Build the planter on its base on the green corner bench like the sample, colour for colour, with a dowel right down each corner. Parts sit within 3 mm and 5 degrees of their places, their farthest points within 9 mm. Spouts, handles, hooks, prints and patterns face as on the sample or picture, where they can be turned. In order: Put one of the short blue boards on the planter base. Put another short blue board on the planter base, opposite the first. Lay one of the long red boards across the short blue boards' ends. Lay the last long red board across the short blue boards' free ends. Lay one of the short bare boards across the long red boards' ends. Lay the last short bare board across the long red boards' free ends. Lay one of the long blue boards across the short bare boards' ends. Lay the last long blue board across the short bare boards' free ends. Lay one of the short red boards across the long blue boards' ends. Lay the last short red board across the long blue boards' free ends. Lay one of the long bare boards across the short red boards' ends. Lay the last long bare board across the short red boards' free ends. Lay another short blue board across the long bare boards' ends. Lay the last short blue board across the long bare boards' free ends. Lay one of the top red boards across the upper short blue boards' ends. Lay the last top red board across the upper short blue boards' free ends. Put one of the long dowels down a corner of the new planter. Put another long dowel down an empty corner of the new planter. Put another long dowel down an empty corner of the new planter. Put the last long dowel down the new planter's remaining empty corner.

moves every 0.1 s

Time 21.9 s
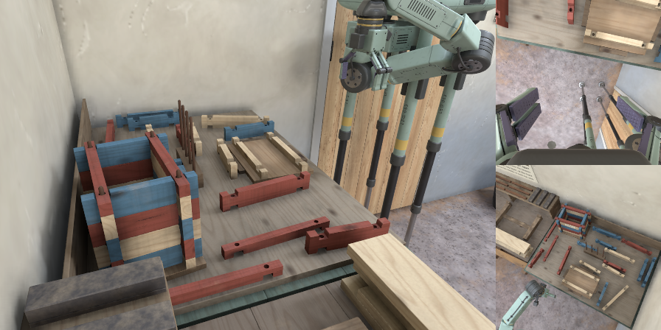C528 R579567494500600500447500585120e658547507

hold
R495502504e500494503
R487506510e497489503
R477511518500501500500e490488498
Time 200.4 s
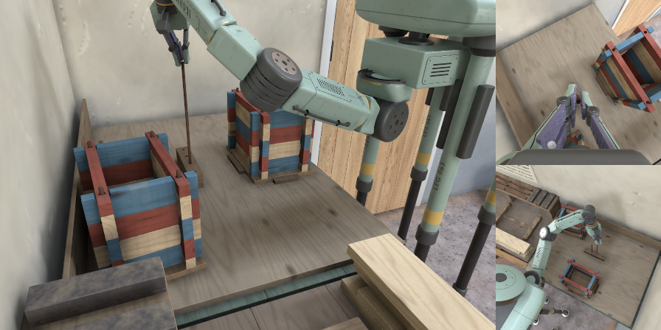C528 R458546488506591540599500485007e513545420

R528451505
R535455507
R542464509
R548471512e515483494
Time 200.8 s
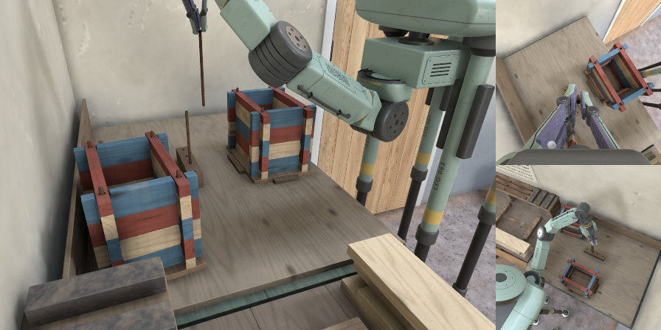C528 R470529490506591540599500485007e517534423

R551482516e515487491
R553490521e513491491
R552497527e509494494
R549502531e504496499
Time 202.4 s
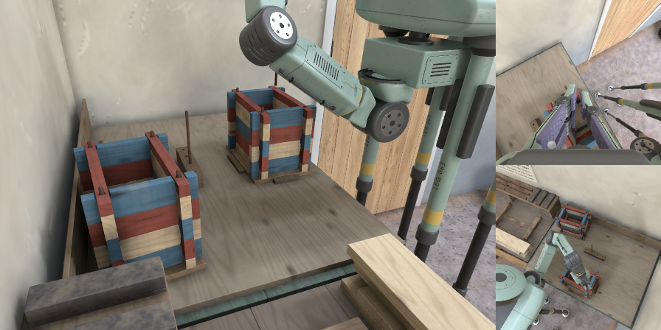C528 R523526534506591540599500485007e511530443

R499502499
R498504498
R499507498
R500511499
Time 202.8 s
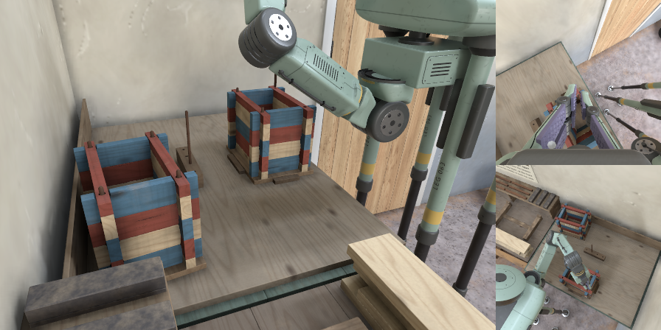C528 R522527534506591540599500485007e511531442

R500517500
R500524500
R499533500
R499541500e493521487
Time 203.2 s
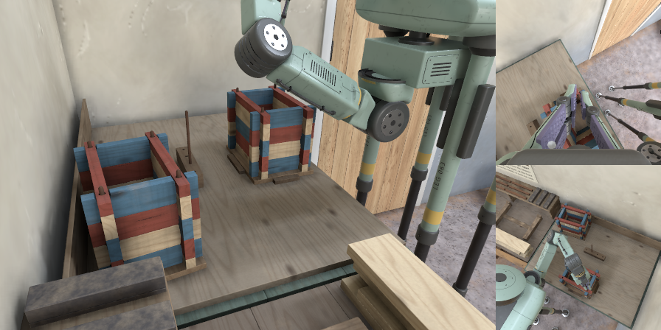C528 R523536534506591540599500486007e508537439

R499547500e493524485
R500549500e492526486
R500551500e492528487
R500552500e493528488
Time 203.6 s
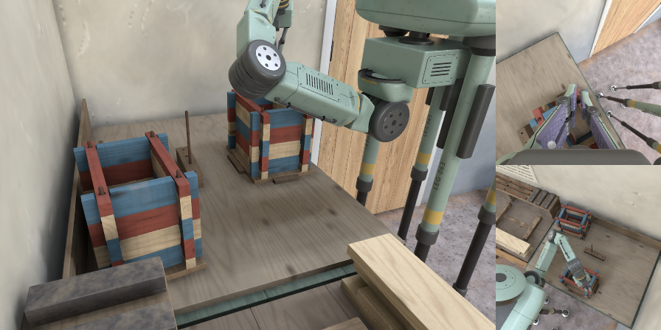C528 R523555534506591540599500486007e505547434

R500547500e495526489
R500541500e496522491
R500532500
R500525500
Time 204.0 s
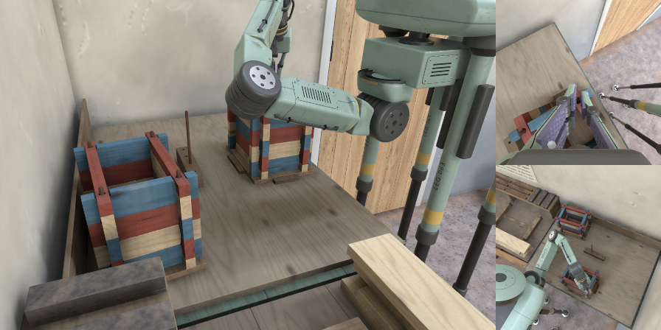C528 R523571534506591540599500485006e504556430

R500516500
R500509500
hold
hold
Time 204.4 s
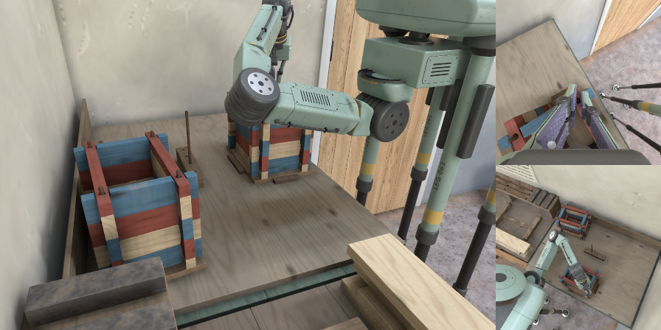C528 R523576534506591540599500486006e503558429

hold
R500500501500500500515
hold
R500499500
R500499500
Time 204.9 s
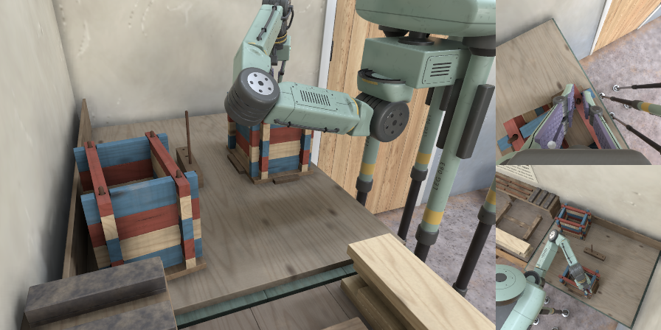C528 R523576534506591540599500486015e503558429

hold
hold
hold
hold
R500489500
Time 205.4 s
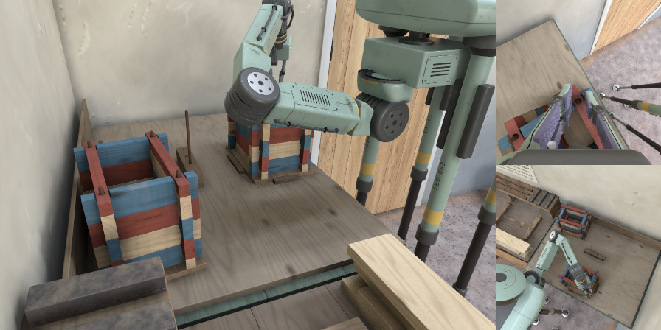C528 R523575534506591540599500486022e503558429

R498479498500500500504
R487475488500496500500
R475479477500492500500e511494480
R465485468500488500500e515498470
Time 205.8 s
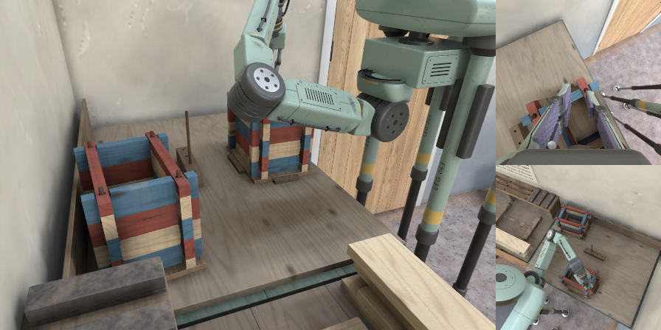C528 R516566528503591541600500493026e505555426

R461491466500487500500
R459495464500486500500
R459497464500485500500
R460498463499485500500e515505475
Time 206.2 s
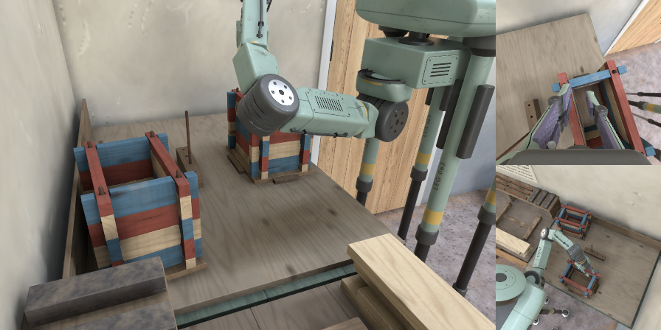C528 R500564513495591541599499513026e511558415

R459498463499485500500e516503476
R460498463500486501500e515503479
R459499464500486501500e513505482
R460500464499489500500e510506486
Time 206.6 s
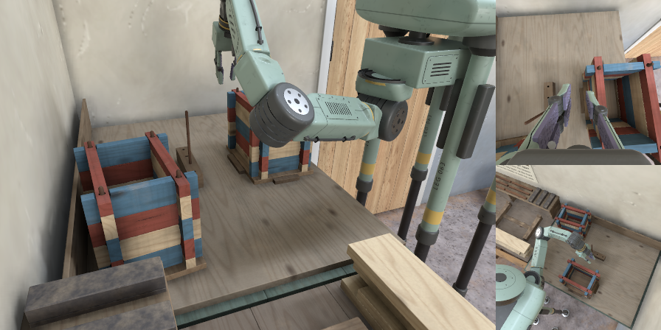C528 R483563498487591539595500532026e517560406

R459501463499492500500e508506489
R460502463e511499488
R462504465e513494488
R466506469e509497492
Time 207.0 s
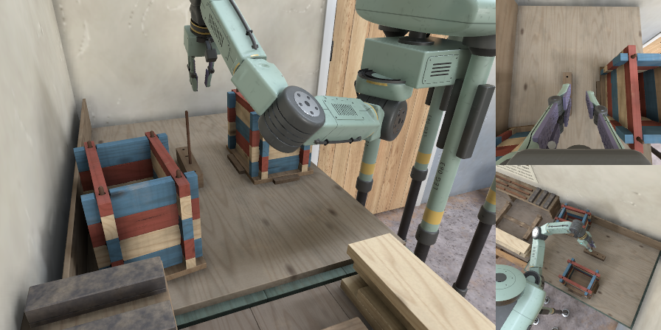C528 R467564483486591538593499536026e521560401

R470508474e503504496
R479510482e501507497
R488511489
R495507495
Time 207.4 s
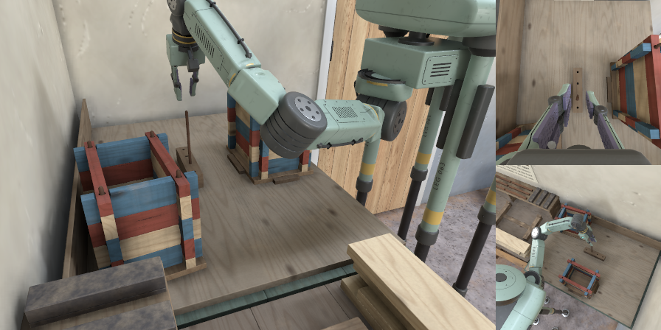C528 R460568476486591538593499536026e522562400

R499503499
hold
hold
R500507500
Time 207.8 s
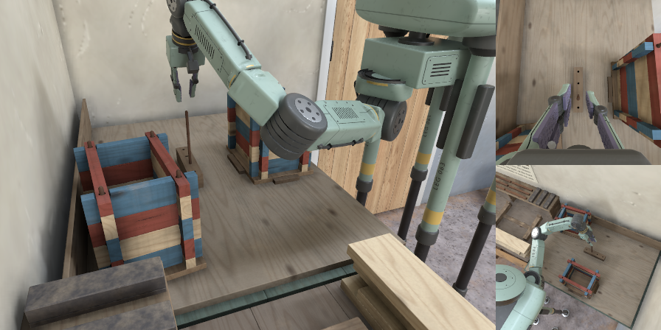C528 R460569476485591538593500536026e522563400

R500515500
R500520500
R500521500
R501516500
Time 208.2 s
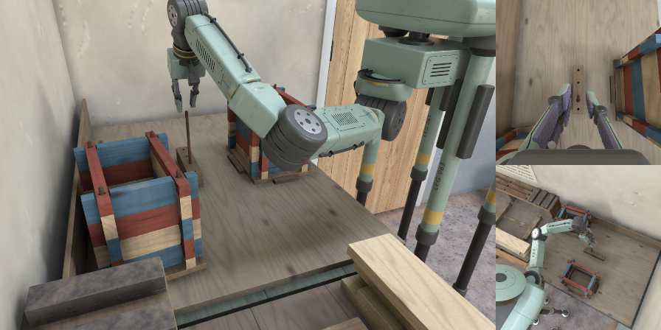C528 R460576476485591538593500536026e523567398

R500512500500499500474
R500506500
R500503500500500500500
R500501500
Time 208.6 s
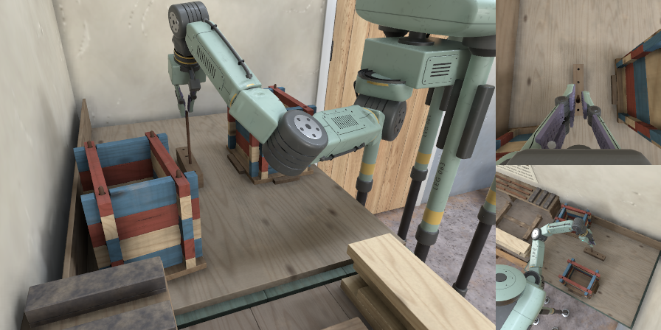C528 R460579476485591538593500537008e523570397

hold
hold
R500489500e501490501
R500477500
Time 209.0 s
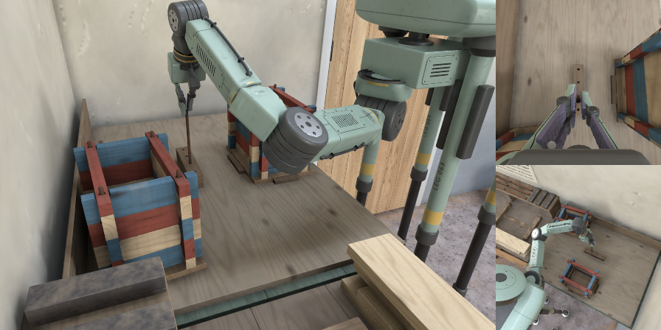C528 R460577476485591538593500537007e523569397

R501461500
R502453501
R506448502e498467512
R511447503e501465512
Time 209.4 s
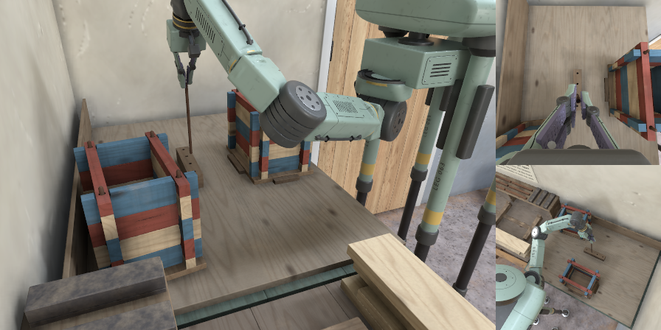C528 R461557476485591538593500537007e522557402

R519450505500502500500e504467510
R526455507500504500500
R533458509500508500500
R538463510500511500500
